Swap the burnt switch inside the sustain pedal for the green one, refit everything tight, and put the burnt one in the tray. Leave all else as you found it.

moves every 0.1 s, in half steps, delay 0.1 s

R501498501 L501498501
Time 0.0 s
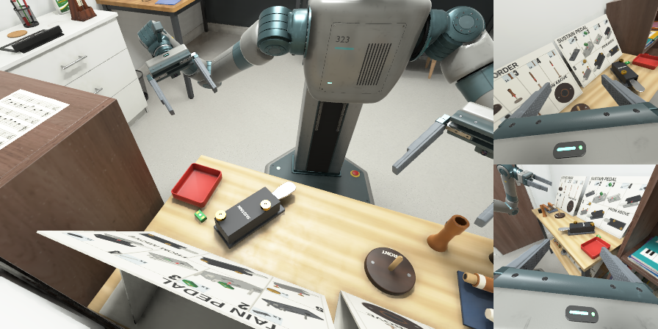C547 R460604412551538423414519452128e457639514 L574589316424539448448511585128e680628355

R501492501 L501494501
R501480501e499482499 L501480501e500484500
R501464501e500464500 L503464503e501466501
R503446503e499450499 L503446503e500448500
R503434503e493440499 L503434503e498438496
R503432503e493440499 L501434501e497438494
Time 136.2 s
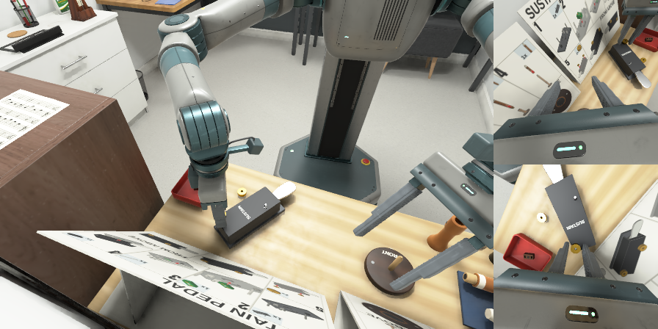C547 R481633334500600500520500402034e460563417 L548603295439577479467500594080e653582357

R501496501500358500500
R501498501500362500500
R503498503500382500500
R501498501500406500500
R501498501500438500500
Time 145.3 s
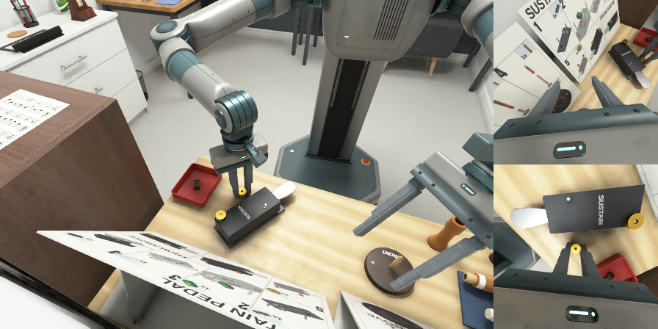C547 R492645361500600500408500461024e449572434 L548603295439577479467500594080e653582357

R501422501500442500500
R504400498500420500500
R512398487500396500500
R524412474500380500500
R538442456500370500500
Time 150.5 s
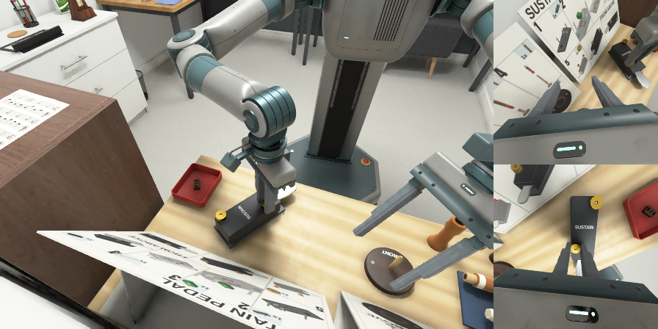C547 R507632341500600500461500592023e465571414 L548603295439577479467500594080e653582357

R503502503500630500500
R503502503500592500500
R503502503500550500500
hold
hold
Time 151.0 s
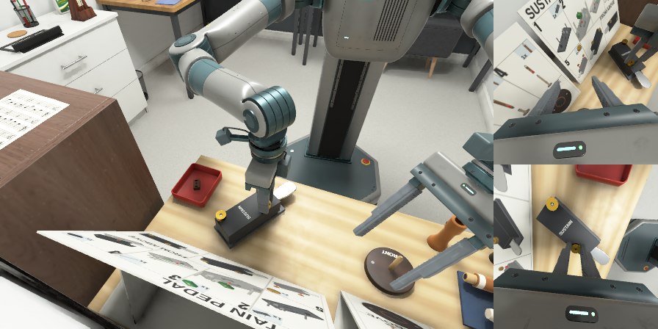C547 R507632341500600500538500593023e465574414 L548603295439577479467500594080e653582357

hold
hold
R504502501500500500510
hold
hold
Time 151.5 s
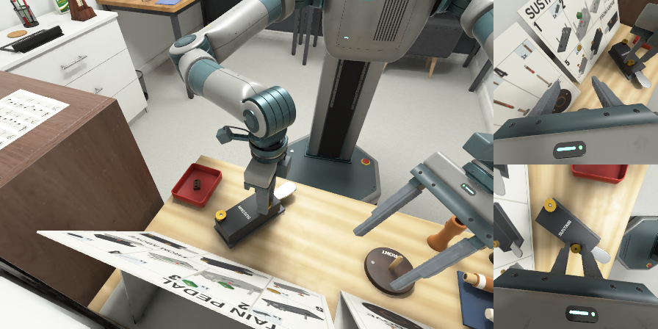C547 R508632341500600500539500592033e465574414 L548603295439577479467500594080e653582357

hold
R500498503499476499500
R500498503499432499500
R500498503500392500500
R501498501500370500500e503482494
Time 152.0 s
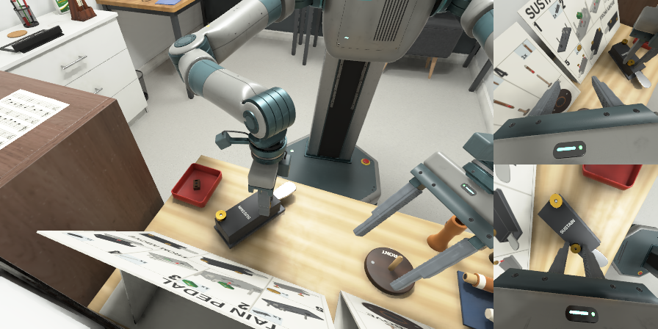C547 R508632341501600500509500600033e465573415 L548603295439577479467500594080e653582357

R501498501500362500500
R501496501500358500500
R500498503500358500500
R500498503500358500500
R501498501500358500500
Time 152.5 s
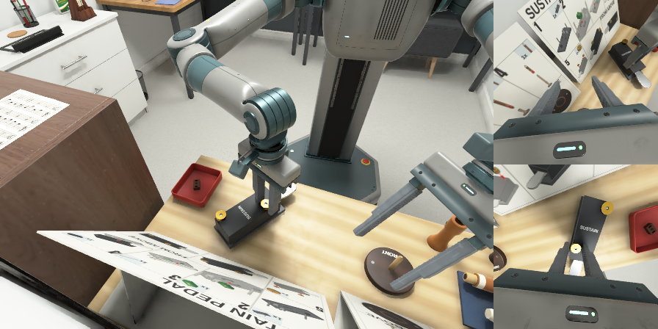C547 R508632341500600501426500567033e465570414 L548603295439577479467500594080e653582357

R501496501499358499500
R501496501499358499500
R501496501499358499500
R501498501500358500500
R501498501500358500500
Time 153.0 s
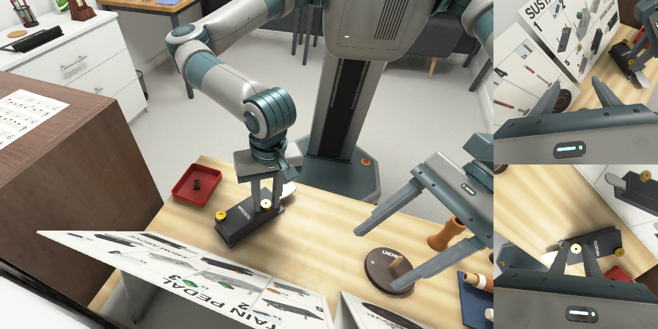C547 R508632341500600500408500460033e464568414 L548603295439577479467500594080e653582357

R501498501500358500500
R500498503500358500500
R500498503500358500500
R501496501500358500500
R501496501500358500500
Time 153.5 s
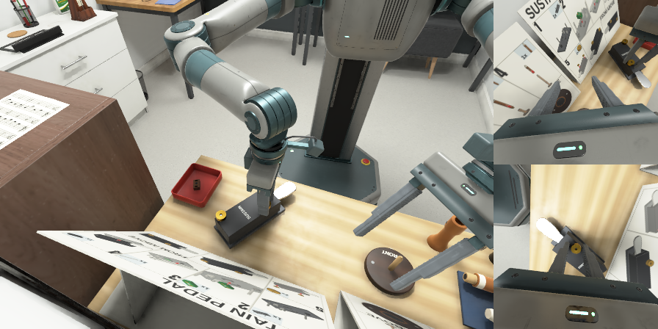C547 R508632341500600500477500403033e464566414 L548603295439577479467500594080e653582357

R501498501500358500500
R501498501500358500500
R501498501500356500500
R501496501500356500500
R501496501500358500500
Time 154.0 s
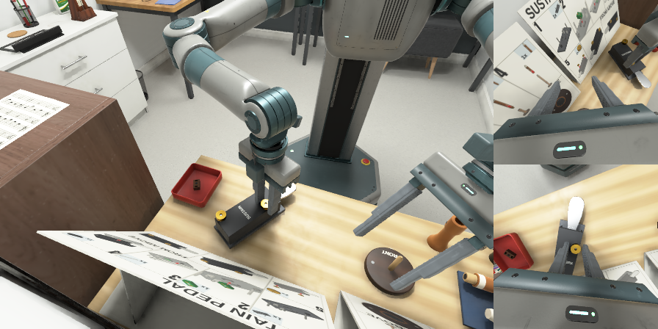C547 R508632341500600500580500440033e464564414 L548603295439576479467500594080e653582357

R501498501500372500500
R501498501500394500500
R501498501500424500500
R501498501500452500500
R501498501500474500467
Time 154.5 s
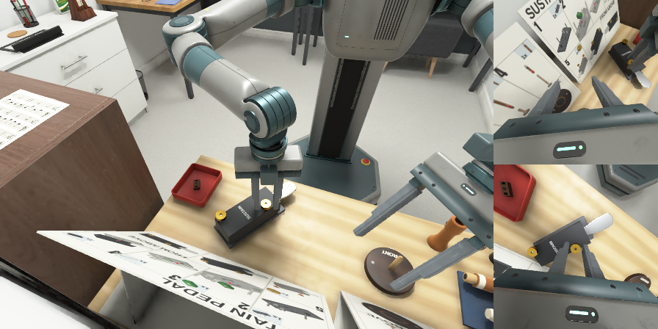C547 R508632341500600500600500505033e463563414 L548603295439577479467500594080e653582357

hold
hold
hold
R503498503500524500500
R503498503500568500500
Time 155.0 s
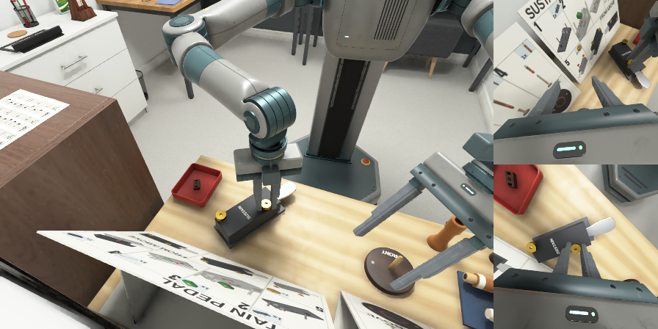C547 R507632341500600500600500509024e463563414 L548603295439577479467500594080e653582357

R503498503500606500500e504500496
R503498503500628500500
R503498503500634500500
R503498503500636500500
R503498503500638500500
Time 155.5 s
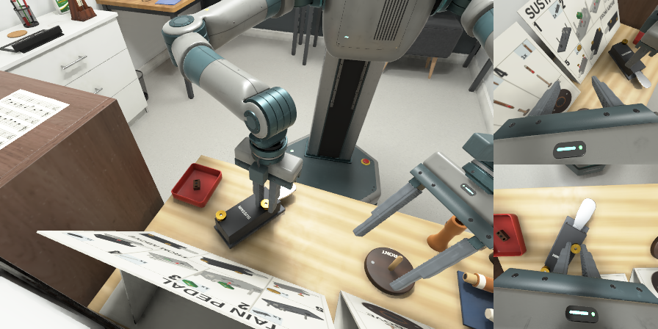C547 R507632341500600500571500430024e463563414 L548603295439577479467500594080e653582357

R503498503500638500500
R503498503500638500500
R503498503500638500500
R503498503500638500500
R503498503500638500500
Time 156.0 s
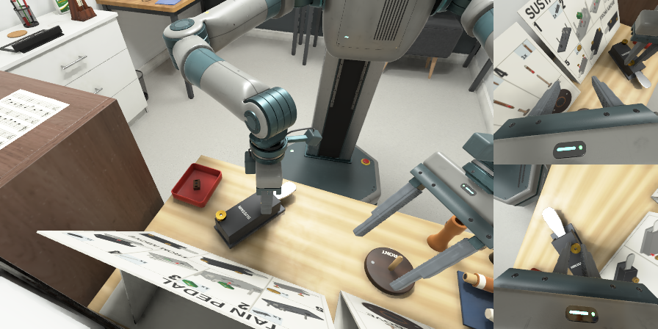C547 R507632341500600500479500402024e464565414 L548603295439577479467500594080e653582357

R503498503500636500500
R503498503500636500500
R503498503500638500500
R503498503500638500500
R503498503500638500500
